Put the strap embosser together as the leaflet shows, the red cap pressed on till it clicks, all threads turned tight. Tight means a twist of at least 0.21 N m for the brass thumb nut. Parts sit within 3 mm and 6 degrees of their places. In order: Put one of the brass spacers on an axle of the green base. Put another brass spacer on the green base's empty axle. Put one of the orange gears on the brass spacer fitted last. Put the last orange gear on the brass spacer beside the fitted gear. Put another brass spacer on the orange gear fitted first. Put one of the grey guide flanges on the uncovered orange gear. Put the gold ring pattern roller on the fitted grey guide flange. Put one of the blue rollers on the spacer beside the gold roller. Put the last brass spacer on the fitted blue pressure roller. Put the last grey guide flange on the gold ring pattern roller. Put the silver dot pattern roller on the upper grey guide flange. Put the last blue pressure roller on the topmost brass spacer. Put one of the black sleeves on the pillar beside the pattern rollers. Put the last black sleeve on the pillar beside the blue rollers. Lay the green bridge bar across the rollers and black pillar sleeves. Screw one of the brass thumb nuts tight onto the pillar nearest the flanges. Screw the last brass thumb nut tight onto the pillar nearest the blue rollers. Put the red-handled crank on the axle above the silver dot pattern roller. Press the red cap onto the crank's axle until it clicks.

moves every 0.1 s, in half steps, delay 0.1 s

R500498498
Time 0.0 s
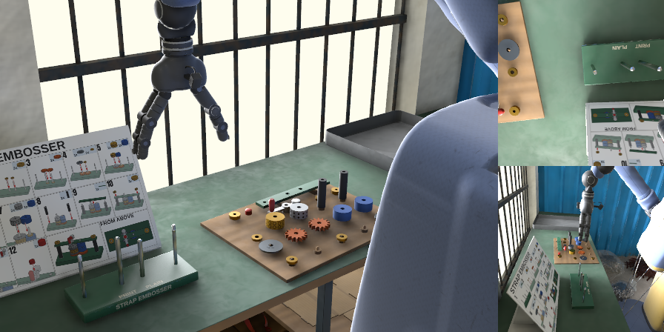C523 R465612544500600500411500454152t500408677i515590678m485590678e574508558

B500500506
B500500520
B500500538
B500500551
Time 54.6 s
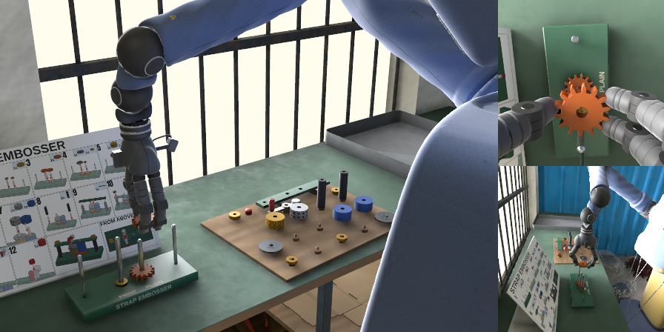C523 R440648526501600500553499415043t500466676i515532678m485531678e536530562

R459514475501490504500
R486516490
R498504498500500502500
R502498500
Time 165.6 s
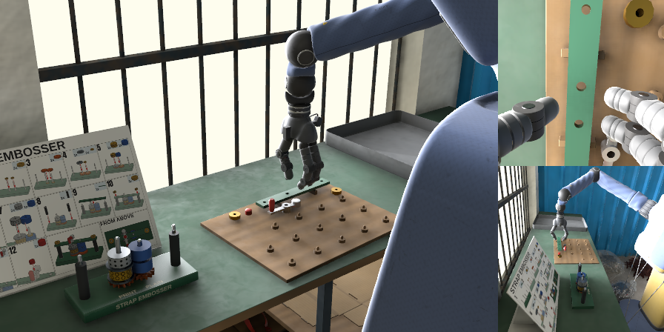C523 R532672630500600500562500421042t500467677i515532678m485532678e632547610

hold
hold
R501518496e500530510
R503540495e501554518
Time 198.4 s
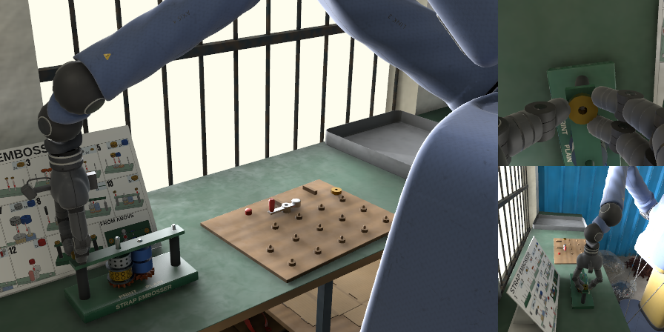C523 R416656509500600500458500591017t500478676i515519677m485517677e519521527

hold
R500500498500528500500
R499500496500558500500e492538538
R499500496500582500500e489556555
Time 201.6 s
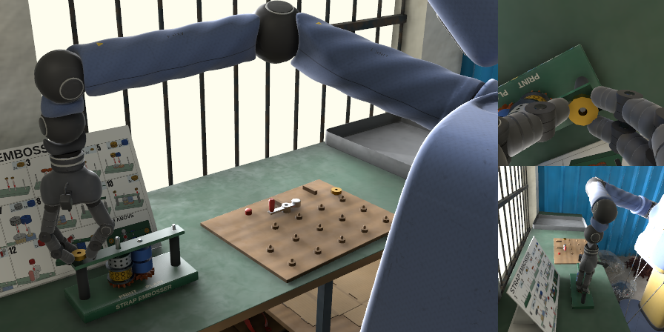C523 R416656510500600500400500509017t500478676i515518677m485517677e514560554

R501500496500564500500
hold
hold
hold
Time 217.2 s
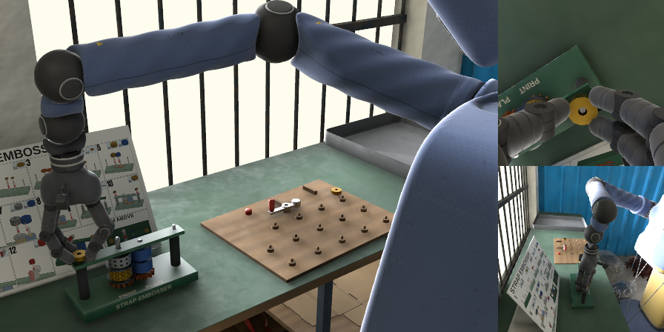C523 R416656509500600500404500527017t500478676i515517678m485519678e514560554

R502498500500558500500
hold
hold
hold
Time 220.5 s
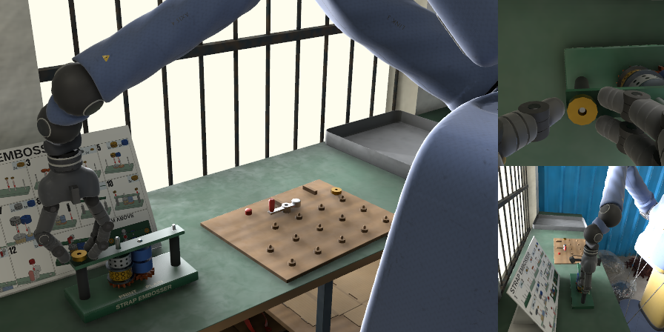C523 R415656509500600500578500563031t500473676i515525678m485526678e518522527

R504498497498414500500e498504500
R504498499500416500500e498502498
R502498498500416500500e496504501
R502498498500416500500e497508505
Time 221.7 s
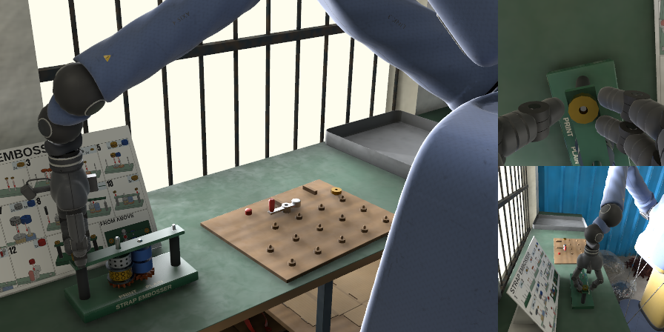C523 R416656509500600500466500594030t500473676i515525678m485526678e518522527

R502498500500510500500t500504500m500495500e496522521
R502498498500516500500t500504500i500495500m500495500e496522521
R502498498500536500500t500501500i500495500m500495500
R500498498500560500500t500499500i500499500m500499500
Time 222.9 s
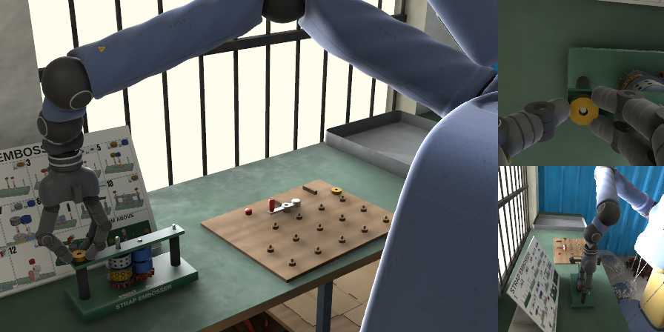C523 R415656510500600500590500543019t500478676i515519677m485519678e516541545

R500498500500600500500
R502498500500602500500
R502498500500604498500
R502498500502604498500e492538512
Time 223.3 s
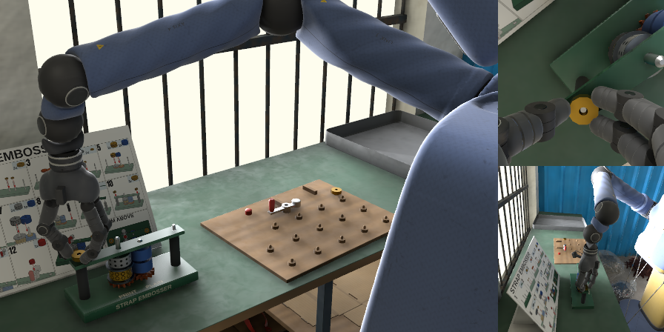C523 R415656510499600500596500471018t500478676i515519678m485520678e515549550

R502498500502604500500
R502498500502602500500
R502498500500602500500
R502498500500602500500
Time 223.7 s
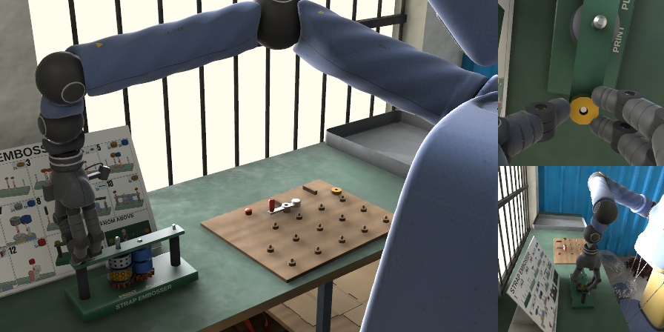C523 R415656510500600500550500414018t500479676i515519678m485520678e515556553

R502498500500602500500e495528507
R502498498500598498500
R502498498500598498500e496512499
R502498498502598500500e497502496
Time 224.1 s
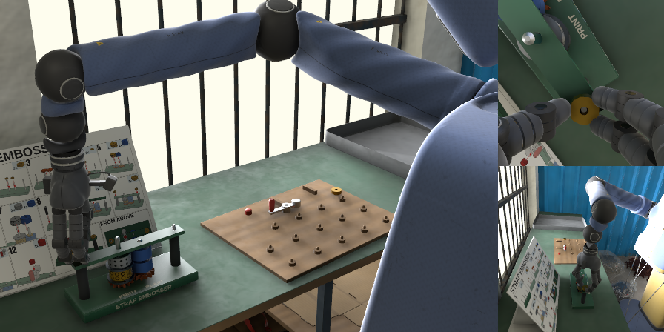C523 R416656510500600499470499405018t500479676i515520678m485520678e514561554

R502498498502596500500e497500496
R502498498500598500500e496506499
R502498498500598500500e498502498
R502498498500598500500e498502498
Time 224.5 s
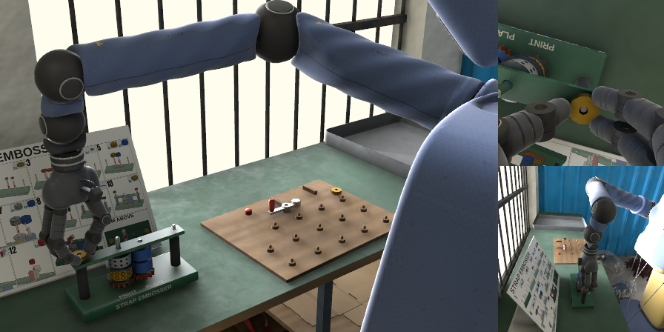C523 R416656510500600500414500448018t500479676i515520678m485519678e514560554

R502498498500598500500e498502498
R502498498500598500500e496506499
R502498498502598500500e497502496
R502498498502592500500e497502496
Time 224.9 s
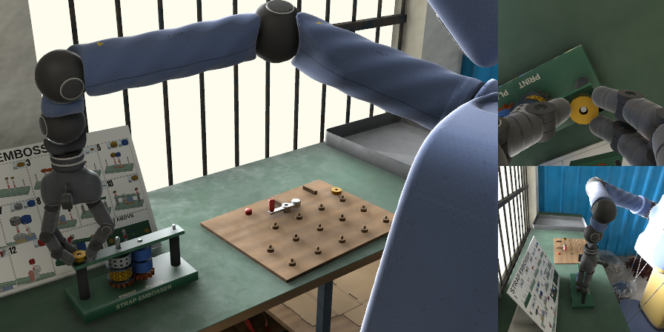C523 R416656509500600500402500518018t500479676i515519678m485519678e514560554

R502498498500562500500
hold
R502498500500504500500
hold
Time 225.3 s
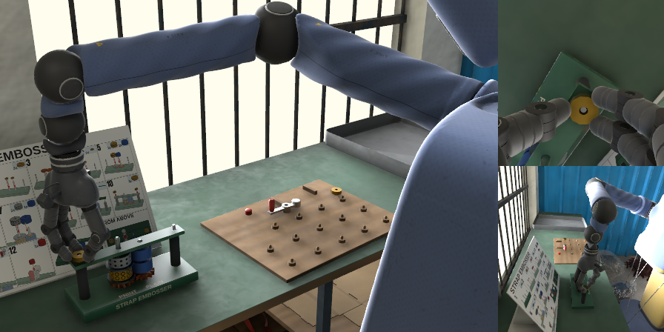C523 R416656509500600500410500544018t500479676i515519678m485519678e514561554

Rt500505499
R502496500500496500500t500502500i500498500m500498500e499488494
R502496500500492500500t500499500i500501500m500501500e501480492
R502496500500476500500t500498500i500502500m500502500e503458483
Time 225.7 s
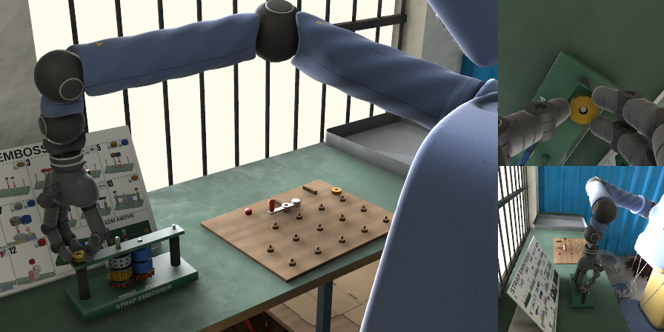C523 R416656509500600500409500542019t500478676i515520678m485520678e514558554

R502498500500456502500t500497500i500503500m500504500e506438475
R502496500500430502500t500496500i500504500m500504500
R502496500500408500500e504460479
R500496502500396500500i500503500m500503500
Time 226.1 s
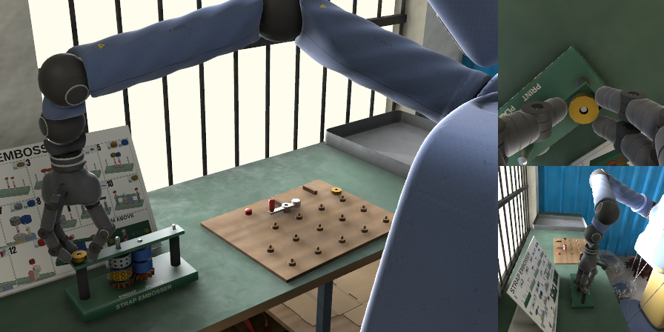C523 R416656510500600500401500486028t500474676i515524678m485524678e516547549

R500496502500394500500e504462477
R500498500498398500500
R500498498498406500500
R500498498500412500500t500499500
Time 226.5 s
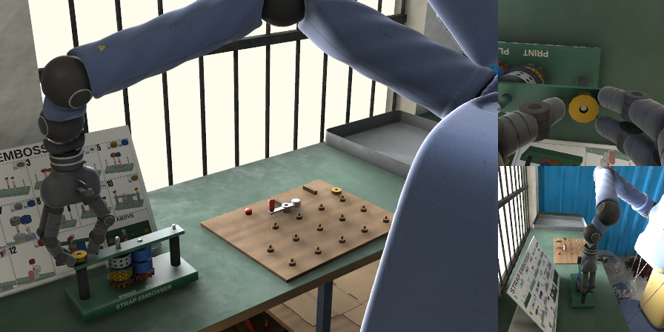C523 R416656510500600500430500429030t500473676i515525678m485526678e517539544

R500496500500410502500
R500496500498400502500
R500496500498394500500
R500498500500390500500e499462460
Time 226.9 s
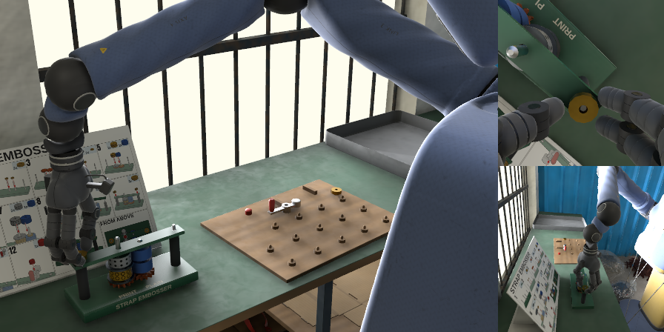C523 R416656510500600500504500400031t500472676i515526678m485526678e517533539

R500498498500390502500
R500496498500388502500
R500498498500390500500e500468453
R500496498498402500500
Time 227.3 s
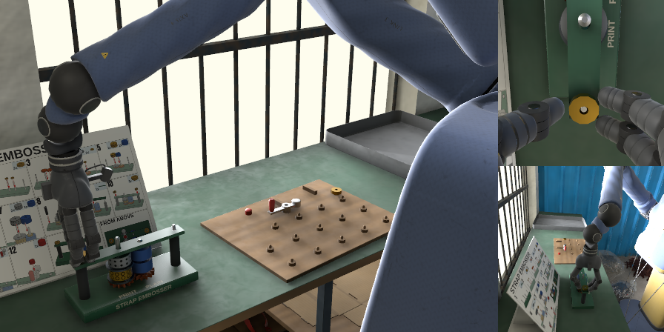C523 R415656510501600500575500434031t500472676i515526678m485526678e518524529

R500496498498412502500e500490486
R502496498498416502500e498504502
R502500498500416500500e497510507
R501498496500416500500e495510505
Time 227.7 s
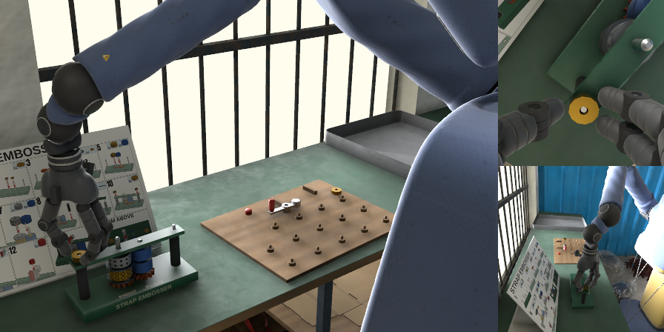C523 R415656510500600500600500490031t500472676i515526678m485526678e518522527

R501496496500416500500e496504501
R501496496500416502500e498504500
R501498496500416502500e498504500
R504498497500414500500e498504498
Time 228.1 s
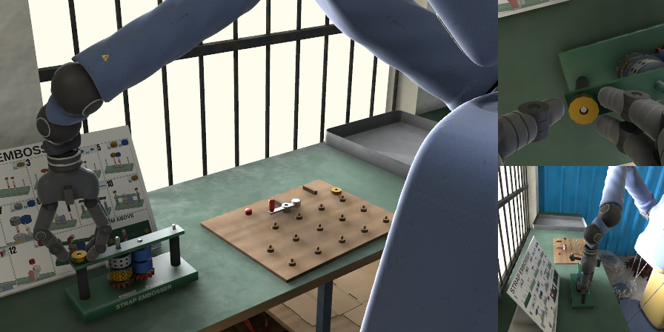C523 R415656509500600500587500550031t500472676i515526678m485526678e518522527

R504498497500416500500e496506503
R504498497500422500500
R502498498500452500500
R502496498500482500500
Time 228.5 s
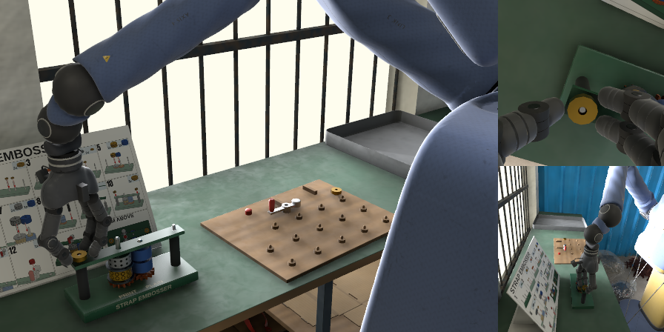C523 R415656509500600500557500582031t500472676i515526678m485526678e518520525

Re497510509
hold
hold
R502498498500502500500t500504500i500496500m500495500
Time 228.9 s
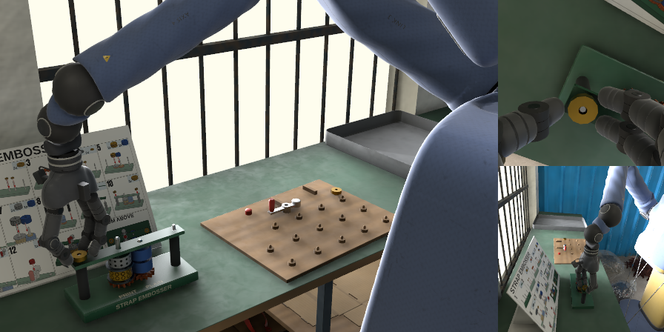C523 R415656509500600500556500583031t500472676i515526678m485526678e518521526

R502498498500504500500i500495500e496516515
R502498500500508500500t500504500i500495500m500495500
R500498500500516500500t500504500i500495500m500495500
R500496500500536500500t500499500i500495500m500495500
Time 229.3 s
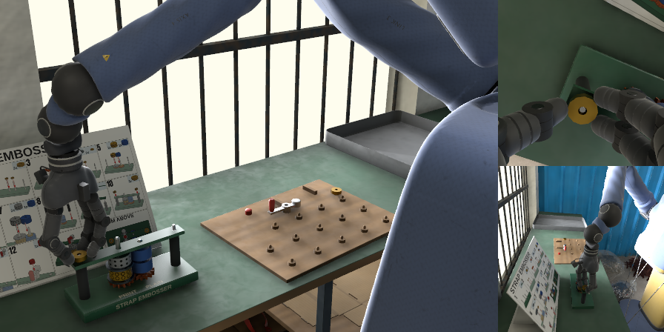C523 R415656509500600500561500579022t500476677i515521678m485521678e518523529

R502498500500560500500t500501500i500499500m500499500
R502498500500586500500t500503499i500499499m500496498
R500498500502604500500t500507498i500497498m500494497
R500498500502610500500t500508497i500495498m500493497
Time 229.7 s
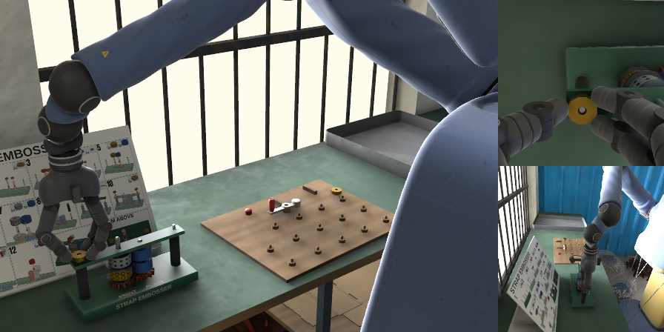C523 R415656510500600500597500522019t500478676i515518677m485520678e518529536

R500498500500612500500
R500498500500610500500t500506498e491548532
R502500500500610498500i500495498
R502498500502608498500m500493498
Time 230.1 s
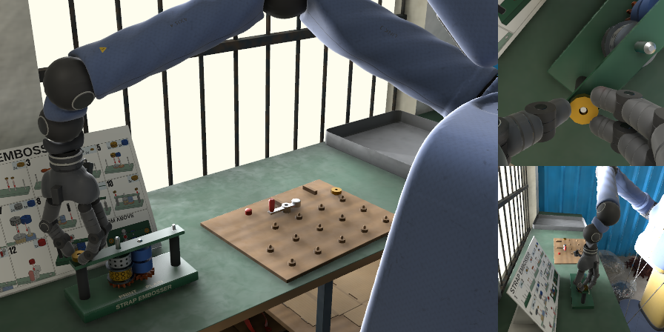C523 R415656510499600500589500454017t500479676i515518677m485520678e517539544

R502500500502606498500
R502500500502604500500e491542520
R502498500500604500500
R502498500500606500500
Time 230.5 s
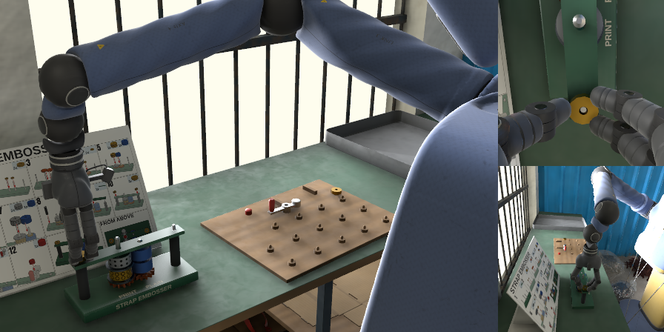C523 R416656510500600500531500405017t500479676i515518677m485520678e516548549

R502500500500604500500e490538512
R502500498502600498500
R502498498502598498500
R502500498500600500500
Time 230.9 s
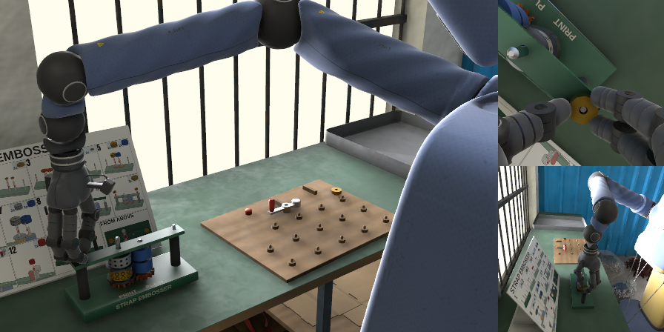C523 R416656510500600500457500410017t500479676i515518677m485519678e515555552

R502498498500598500500
R502498498502598500500e495526505
R502500498502596500500e494514499
R502500498502596500500e498506498
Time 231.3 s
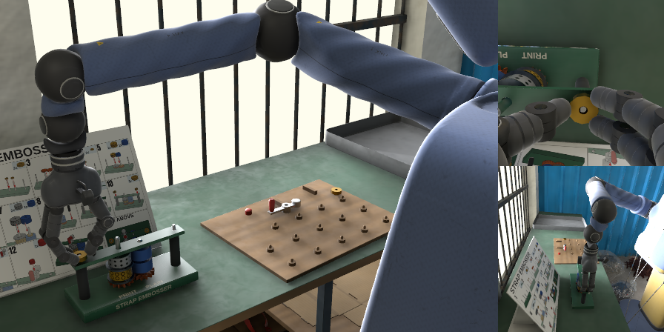C523 R416656510500600500405500468017t500479676i515518677m485519678e514560554

R502500498500596500500e495506497
R500498498500596500500e497502496
R500500498500596500500e498504498
R502500498500572500500
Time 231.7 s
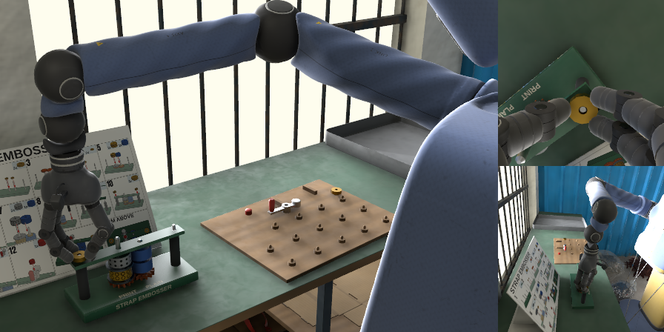C523 R416656509500600500407500536017t500479676i515518677m485519678e514560554

R502498500500534500500
hold
hold
Rt500504499i500497499m500497499e499488494
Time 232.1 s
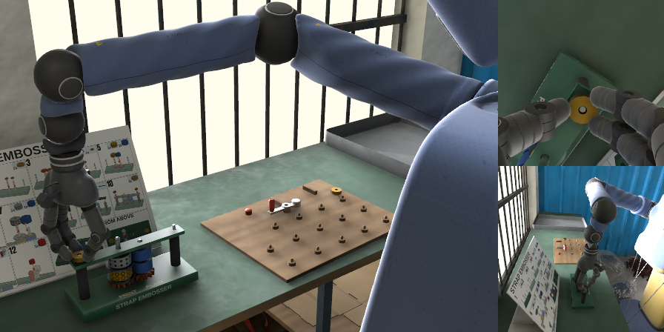C523 R416656509500600500410500543017t500479676i515518677m485519678e514561555

R502498500500494500500t500501500i500499500m500499500e500474488
R502498500502474500500t500499500i500501500m500501500e505454481
R502498500500452500500t500498500i500502500m500502500e506442475
R502498500500428502500t500497500i500503500m500503500e506446477
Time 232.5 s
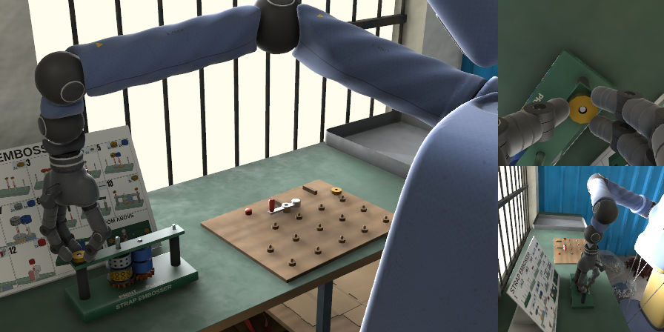C523 R416656510500600500402500521021t500476676i515520677m485520678e515552551

R502498502500410502500
R502498500498402500500m500502500e505464483
R500496500498402500500t500501500
R500496500500408500500
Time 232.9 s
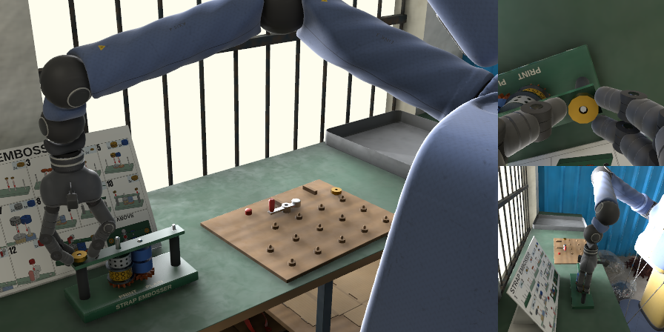C523 R416656510500600500412500452025t500475676i515522677m485522678e516543547

R502498500500414502500m500501500
R502498498500412500500t500499500i500501500m500502500
R500496502500408500500t500499500
R500498500500428500500i500501500m500501500
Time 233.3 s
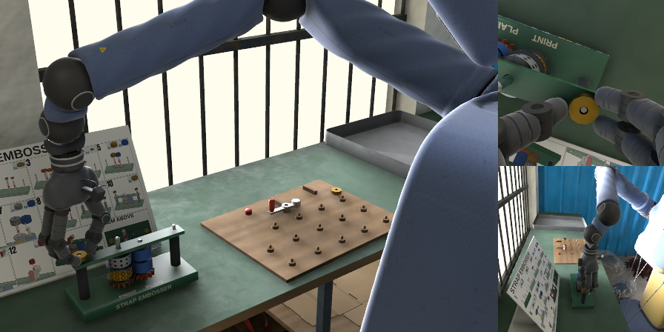C523 R416657510500600500452500412026t500475676i515523677m485524678e517537542

R500502500500466502500
R502504498i500501500
Rt500499500
hold
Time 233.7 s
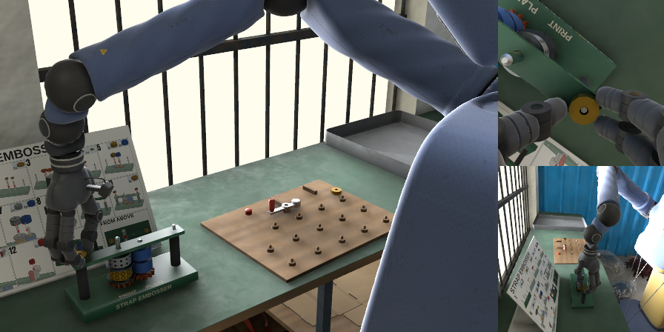C523 R416657510500600501465501406027t500475676i515524678m485524678e517535542

hold
R502502498
Rt500499501
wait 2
Rt500504501i500496501m500495500
Rt500504500
R502502498498502500500t500505500i500496500m500495500
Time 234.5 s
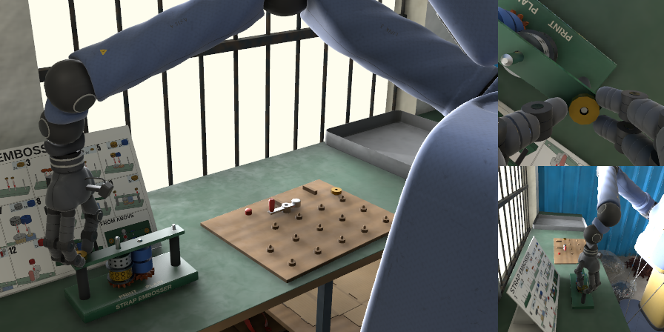C523 R416657510500600501465501406022t500477677i515522679m485521678e517535541

Rt500506500i500499500m500499500
R502502498498504500500
R502502498500510500500t500503499i500495499m500496499
R501504496500526500500t500510495i500489496m500489496
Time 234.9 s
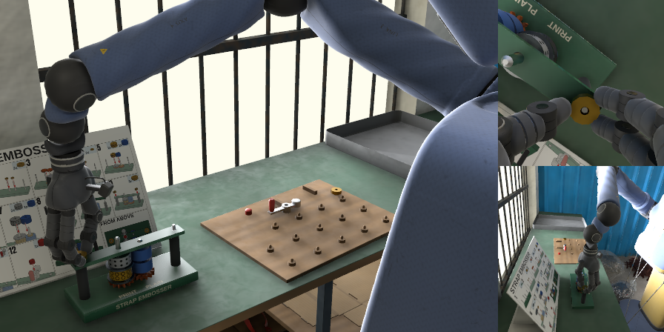C523 R416657510500600501462501408019t500480677i515522679m485521679e517536542

R501504496498544500500t500517492i500483494m500483494
R502502498498560500500t500521491i500483494m500483494
R502502498500568500500m500483494
R502502498500572500500i500486495e495530515
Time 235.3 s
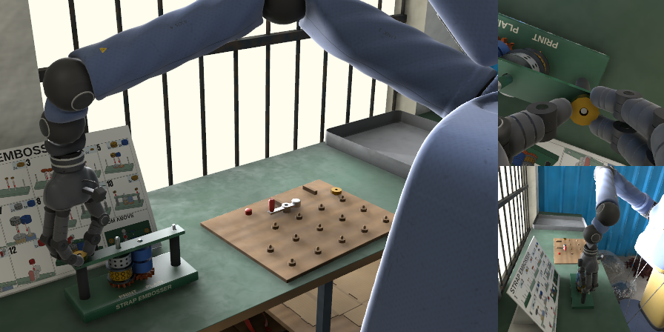C523 R416657510500600500430500429016t500480676i515518678m485520678e517541546

R502502498500568500500
R500502498502544500500
Ri500487495m500480492
hold
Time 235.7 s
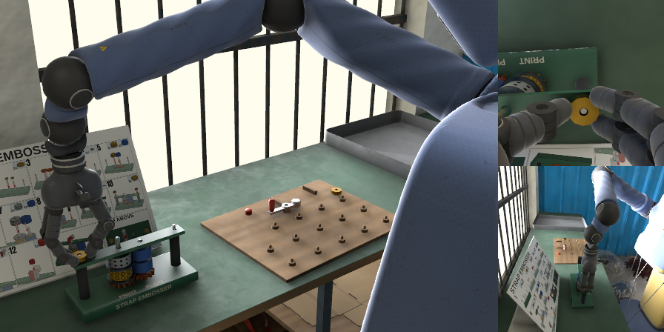C523 R416657510500600500412500453017t500480676i515517678m485522679e516544547

hold
R500502500500518500500
R500502498500534500500m500478491
R500502500500540500500e496508499
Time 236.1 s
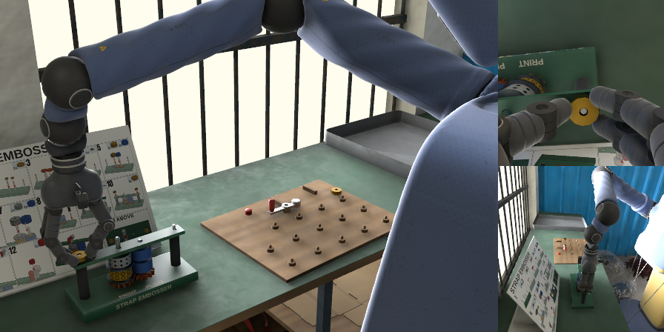C523 R416657510499600500406499466018t500480676i515517678m485524680e516546549

R500502500500538500500e499492492
R502502500502526500500
Rt500519492i500488496m500474490
R500502500
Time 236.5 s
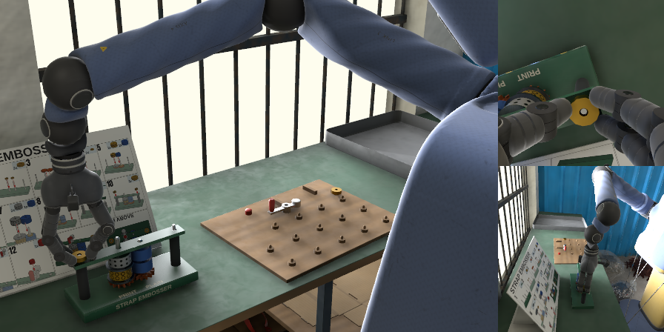C523 R416657509499600500402499478019t500480676i515517678m485525680e517544548

hold
Rt500515494i500491497m500480492
Rt500505498i500497499m500493498
R500498500t500499500i500501500m500501500
R500482500t500498500i500502500m500503500
R505462503500502500500t500497500i500503500m500504500
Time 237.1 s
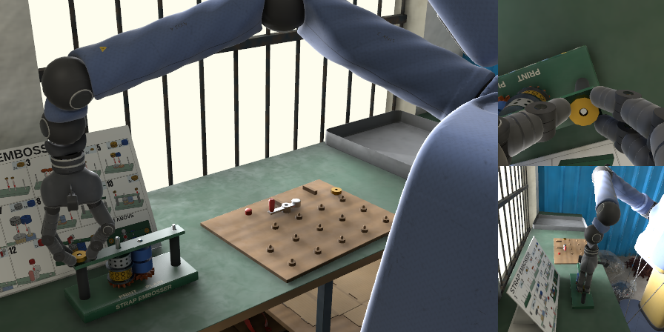C523 R416656510500600500402500479022t500478676i515519678m485526680e517543547

R521432517500490500500t500496500i500504500m500505500
R542422533500476500500t500494500i500508500m500503499e546440520
R569446557500460500500m500501498e565444546
R590484576500448498500m500499498e577462568
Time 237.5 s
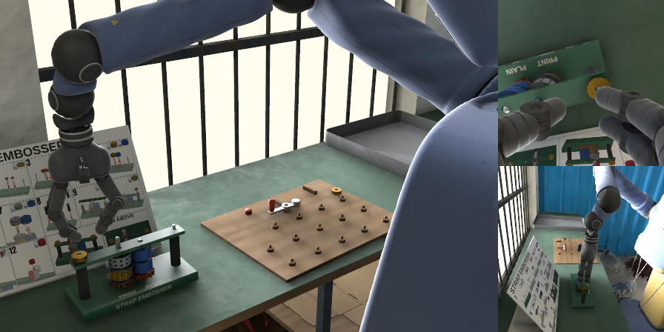C523 R425643517499600501407500463033t500472676i515526678m485530679e527532553

R598510584498442498500m500499499e582474577
R598520586500440498500i500501500m500499500e584478573
R598522584500438498500e585480568
R597520580500440498500e586482562
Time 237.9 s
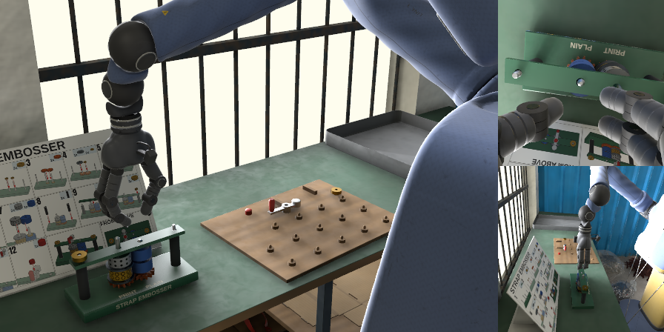C523 R445647535499600500432500427034t500471676i515527678m485528678e545526568

R598518582500440500500e587482558
R597520580500440500500e586486552
R600522582500440498500e586488548
R595520581500440498500e582488540
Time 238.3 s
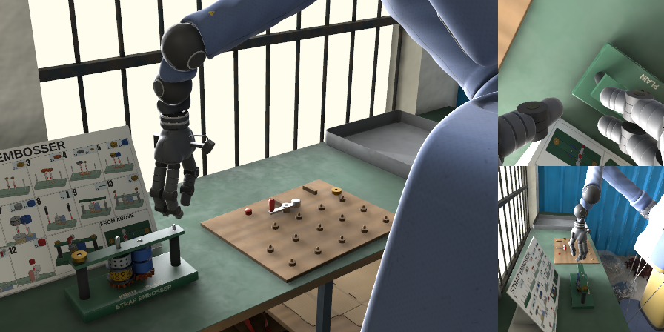C523 R466652553499600500470500405034t500471676i515528678m485528678e565522580

R598520582500440498500e584488538
R597520580500440500500e585492536
R597520580500440500500e587494534
R597520580502440500500e582496528
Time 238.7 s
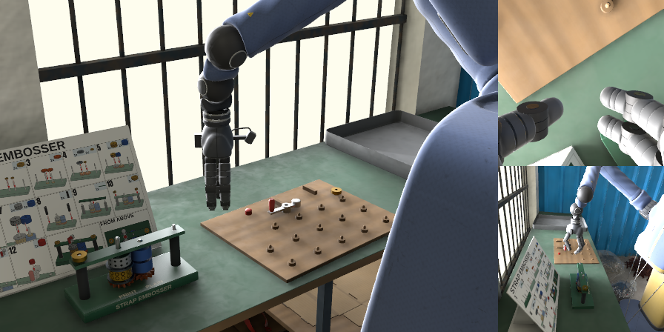C523 R489658573499600499519500402034t500471676i515528678m485528678e584519587

R598520582502440500500e583496524
R597520580500440500500e581498522
R598520582500440500500e581500520
R596518583502440500500e576502517
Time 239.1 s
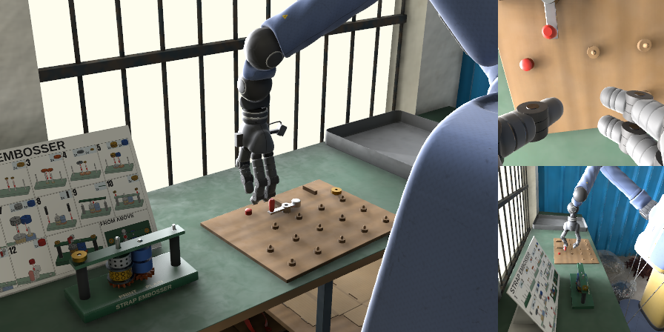C523 R510663591499600499560500420034t500471676i515528678m485528678e603518592

R595520581502440500500e573504514
R597520580502440500500e573504512
R597520580502440500500e578520519
R598518582502440500500e593542531
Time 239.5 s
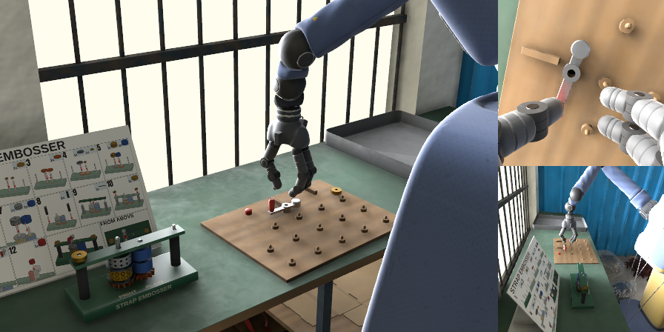C523 R531667609499600500589501453034t500471676i515528678m485528678e620519595

R598520582502440498500e600560537
R598520582502440498500e602570537
R591520578502442500500e604586537
R585518570502446500500e604598535
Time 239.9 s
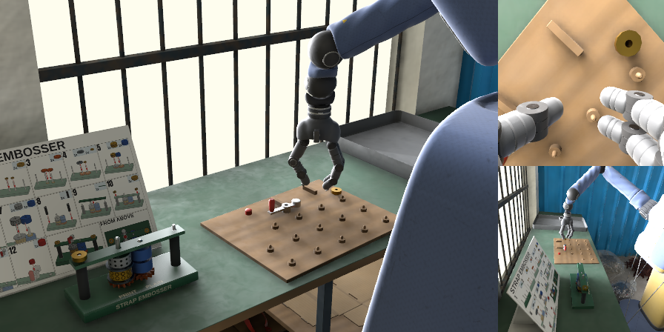C523 R549671625499600500599501490034t500471676i515528678m485528678e644533602

R567514555502458500500e580588527
R545508539502470498500e549560516
R522500519502484498500e522534508
hold
